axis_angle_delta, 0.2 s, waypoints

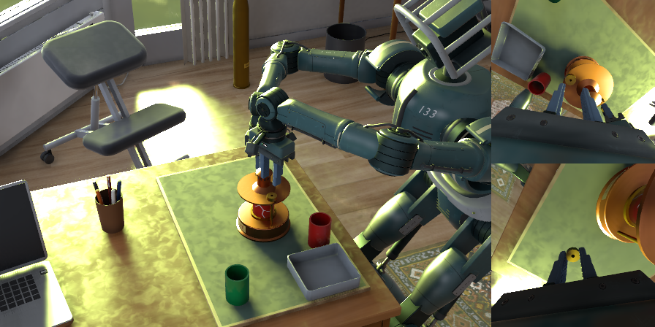R 453 -181 826, 0 1 -100, 63 78 1, 23. L 502 5 947, 0 -1 -100, 38 -92 1, 31. Base. Camera 1007 1242 1973, -27 -76 -59, -94 34 0

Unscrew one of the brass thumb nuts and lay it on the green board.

right position: -0.4 -0.7 -1.8; rotation: 0.00 0.06 -1.00 8.7; gripper: 1.7
left position: 0.0 0.0 0.0
base: 0.0 0.0 0.0
